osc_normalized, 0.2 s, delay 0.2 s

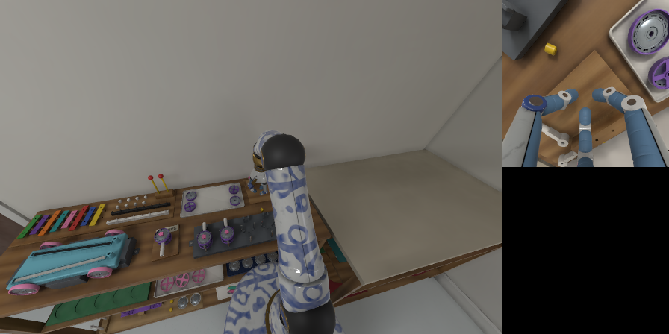R 559 -33 832, -1 1 -100, 95 31 0, 25, tips 0 -20 146, 17 10 147, -18 10 147. Base. Camera 23 132 1485, 73 -17 -66, -22 -98 0

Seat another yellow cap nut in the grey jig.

[-0.110, 0.010, 0.003, 0.000, -0.004, -0.348, 0.66, 0.000, 0.000, 0.000, 0.000, 0.000, 0.000, 0.000, 0.000, 0.000, 0.000, 0.000, 0.000]
